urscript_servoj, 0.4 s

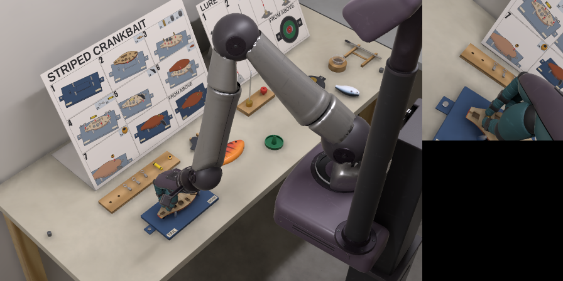R joints -21 49 19 123 57 -44 -22, 434 207 46, 5 3 -100, 99 -13 4, 0, tips 15 37 125, 16 55 126, 6 44 68, -10 41 60, -21 41 55. Torso joints 787. Base. Camera -303 1023 1408, 41 -57 -71, -80 -59 1
servoj([-0.3650, 0.8586, 0.3392, 2.1416, 0.9941, -0.7688, -0.3925])
rq_move(255)
set_thumb([0.015, 0.037, 0.125])
set_index([0.016, 0.055, 0.126])
set_middle([0.006, 0.044, 0.068])
set_ring([-0.010, 0.041, 0.060])
set_little([-0.021, 0.041, 0.055])
set_torso([0.787])
set_base([0.000, 0.000, 0.0000])

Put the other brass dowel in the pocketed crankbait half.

rq_move(231)
set_thumb([0.015, 0.029, 0.124])
set_index([0.015, 0.063, 0.125])
set_middle([0.006, 0.043, 0.071])
set_ring([-0.010, 0.040, 0.063])
set_little([-0.021, 0.040, 0.057])
